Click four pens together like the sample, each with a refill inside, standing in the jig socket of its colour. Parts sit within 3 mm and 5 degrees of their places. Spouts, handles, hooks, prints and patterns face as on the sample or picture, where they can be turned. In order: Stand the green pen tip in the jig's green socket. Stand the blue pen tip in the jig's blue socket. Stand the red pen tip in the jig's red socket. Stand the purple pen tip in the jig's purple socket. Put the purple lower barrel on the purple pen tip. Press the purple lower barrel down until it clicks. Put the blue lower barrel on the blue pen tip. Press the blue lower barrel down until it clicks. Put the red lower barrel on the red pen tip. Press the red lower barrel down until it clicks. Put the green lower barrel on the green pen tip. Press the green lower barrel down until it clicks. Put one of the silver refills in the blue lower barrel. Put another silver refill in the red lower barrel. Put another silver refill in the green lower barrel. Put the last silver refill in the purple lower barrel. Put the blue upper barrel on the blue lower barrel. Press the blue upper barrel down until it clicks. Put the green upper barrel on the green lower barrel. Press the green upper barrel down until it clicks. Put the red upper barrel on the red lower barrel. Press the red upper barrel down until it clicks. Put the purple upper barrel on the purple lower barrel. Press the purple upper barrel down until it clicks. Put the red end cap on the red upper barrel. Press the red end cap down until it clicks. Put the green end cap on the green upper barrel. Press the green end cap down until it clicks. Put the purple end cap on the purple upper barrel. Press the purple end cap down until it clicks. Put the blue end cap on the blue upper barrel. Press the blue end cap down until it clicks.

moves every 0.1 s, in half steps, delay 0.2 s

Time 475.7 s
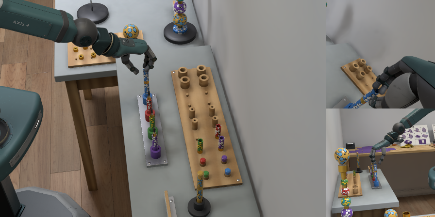C547 R477768539517598506593482531014t515532624i524561625m506561624e367684498

R500506498
R500504500m501503502
R500502500
R500500500i500499500
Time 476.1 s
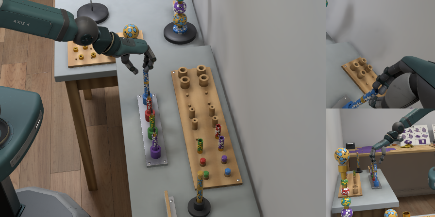C547 R477768538515599505594485531015t515532624i524563626m506561626e367684498

R500498500
R498492502
R500486500t500497500i500502499m500502499
R509482491500502502500i500503500
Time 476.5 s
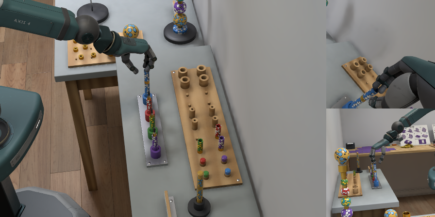C547 R476767538513599504594486531016t515532624i524562626m507564627e367684498

R520482480499506506500m499501499
R537490460497512508500
R553502438497518508500
R565516427499520506500
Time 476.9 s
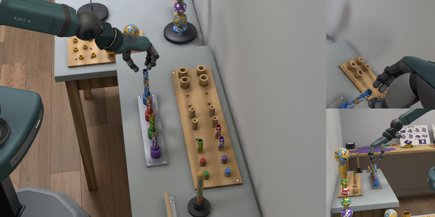C547 R479764535511599503595489528021t515529624i524565626m507565626e369684499

R569524421499520506500
R568530419497520506500
R568534417497518506500
R568538419499518506500
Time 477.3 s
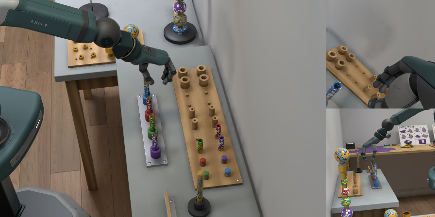C547 R493767520505600501599495513021t515529624i524565626m506565626e383685500

R568542419499516506500
R563546421500514504500
R561550424500514502500
R552554433500512500500
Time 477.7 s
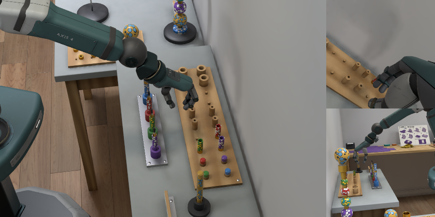C547 R508776503500600500600500500021t515529624i524565626m506565626e399689498

R542560446500510498500
R524554467
R508542487
R500526496
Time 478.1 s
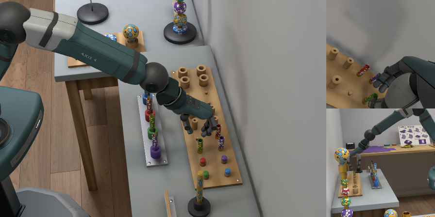C547 R518788491499600500600501492021t515529624i524565626m506565626e412695495

R500512498
hold
hold
Rt501504500i500495500m500495500
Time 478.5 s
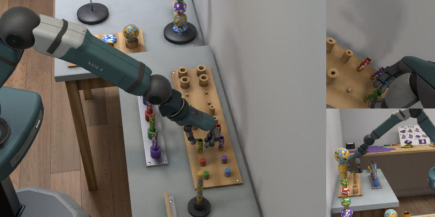C547 R519793490500600500600500492021t515529624i524565626m506565626e413696495

Rt501505500i500494500m500494500
Rt500505500i500493499m500494499
Rt500504500i500493499m500494499
Rt500504500i500494500m500494500
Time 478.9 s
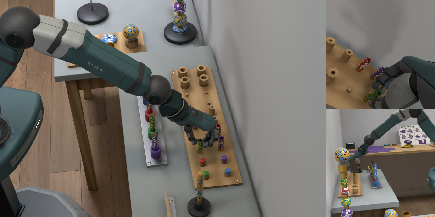C547 R519793490500600500600500492012t515533624i524559626m506560626e413696495

Rt500501500i499500500m500499500
R500500500500500500500t501506498i499499499m500499499
Rt501511496i499497498m500497497
Rt501513496i499495498m500495497
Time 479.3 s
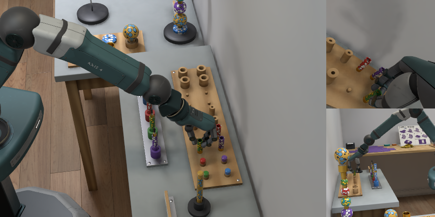C547 R519793490500600500600500492009t515533625i524557626m506558626e413696495

R500492500t501510497
R498480500t500511497i499493498m500494498
R487458505
R473438511500498500500
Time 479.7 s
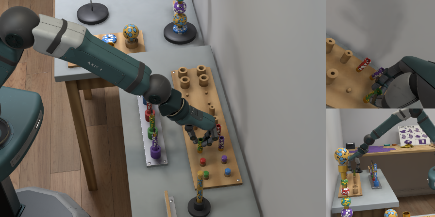C547 R518791490500600500600500492007t516536624i524557625m506558625e412696495

R455428521500496500500
R440426527500494500500
R430430532500494500500
R426434534500494502500
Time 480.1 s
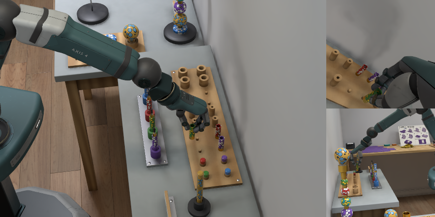C547 R509776494501600500600499494007t515535624i524557625m507558625e399689497

R423440536500494502500
R421446535500492502500
R432466530500494502500
R447488526502494502500
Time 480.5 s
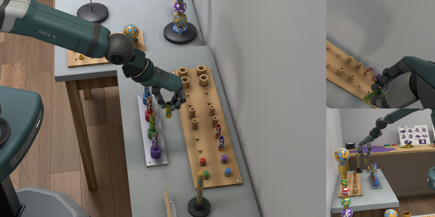C547 R492763501501600500600499500007t515535624i524556625m507558625e379684499

R470504517
R489508507
R500508502
R502506502
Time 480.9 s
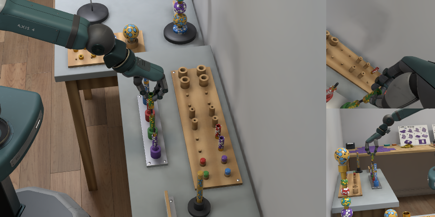C547 R485762505500600500600500502007t515535624i524556625m507558625e372684499

hold
hold
R500502500
R500506500
R500514498
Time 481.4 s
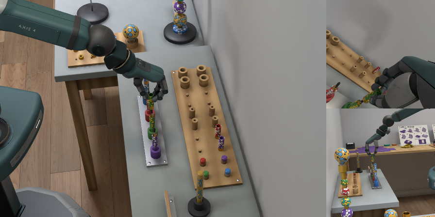C547 R485763505500600500600500502007t515535624i524556625m507558625e372684499

R500522498
R500530500
R500534500
R498528500
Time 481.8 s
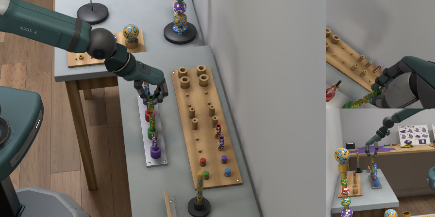C547 R485766505500600500600500502007t515535624i524556625m507558625e374684499

R498518498
hold
R500502498500500500500
hold
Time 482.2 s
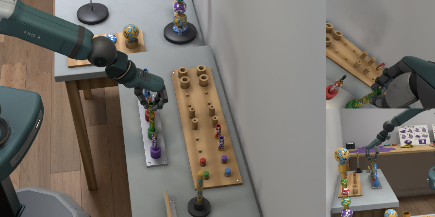C547 R485772505500600500600500502007t515535624i524556625m507558625e375684499

hold
Rt501508497i499496498m500496498
Rt500503499i500499499m500499499
Rt500499500i500501500m500501500
Rt500497500i500503500m500503500
Rt500497500i500504500m500504500
Ri500503500m500503500
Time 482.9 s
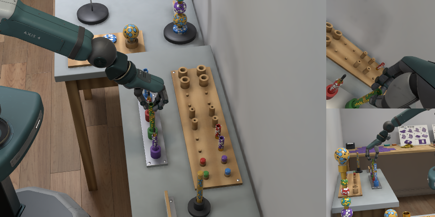C547 R485772505500600500600500502009t515534624i525558625m507559625e375684499

R500496500i500503500
R498484500500500496500
R498474500501500494500i499501500
R492476501501500490500
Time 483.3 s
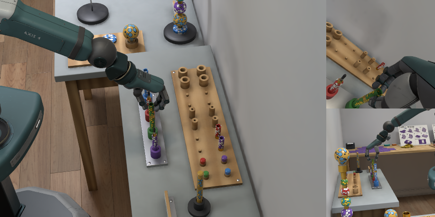C547 R485771505500600500600500502015t515532624i525561625m507562625e374684499

R486484500500500486500
R480492500500500484500
R482500500500500486500
R490504499
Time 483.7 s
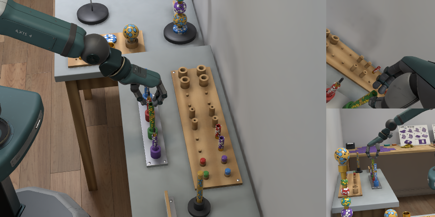C547 R483767505509600500600491502016t515532624i524562625m507562625e367684499

R496502500500500498500
hold
hold
R500504500
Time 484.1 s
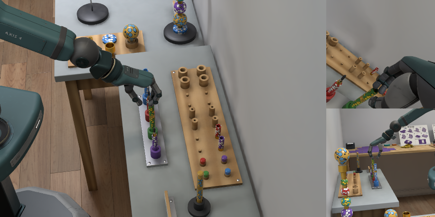C547 R481767505514599500599486502016t515532624i524562625m507562625e364684499

R502508500
R502512500
R500516500
R498524500
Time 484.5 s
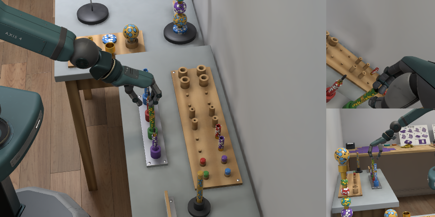C547 R481768505514599500599486502015t515532624i524562625m507562625e365684499

R498530500
R496536498
R496538498
Ri501502502m500503503
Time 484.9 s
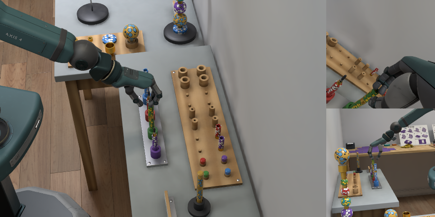C547 R482768505517599500599483502014t515532624i523560624m506560623e365683499

R498538500m500504504
Ri501503502
Rm500504504
Ri501503502m500505504
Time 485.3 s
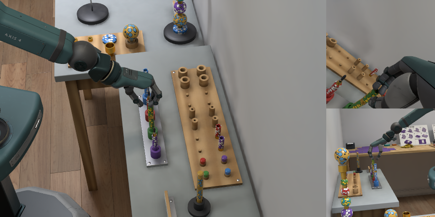C547 R482768505518598500598482502014t515531624i524560625m506560624e365683499

R496538500
R496528500i501502501
R498520500
R500512500
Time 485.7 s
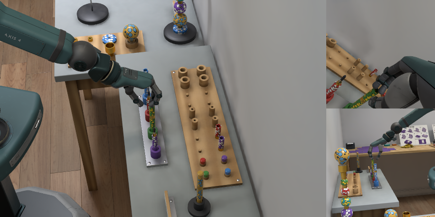C547 R481768505518598500598482502016t515531624i524563626m507563626e365684499

R500506500
R498502500i500499500
R500502502i499499499
R500500502i499498499m500501501
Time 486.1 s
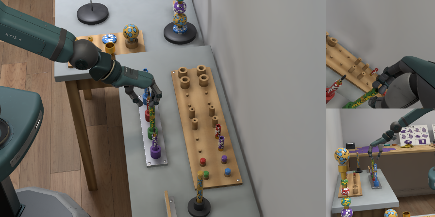C547 R481768505515599500599485502017t515532624i525564626m506563626e365684499

R500496500
R500492500m500500499
R504486500t500497500i500503500m500501498
R516480500500500504500m500501498
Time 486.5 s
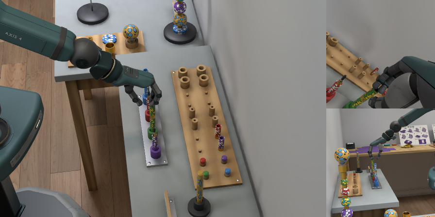C547 R481767505514599500599486502017t515531624i524562625m506564628e364684499

R534482500499500506500t500498500
R563498499499500508500
R585514498501502508500
R597528497501502506500
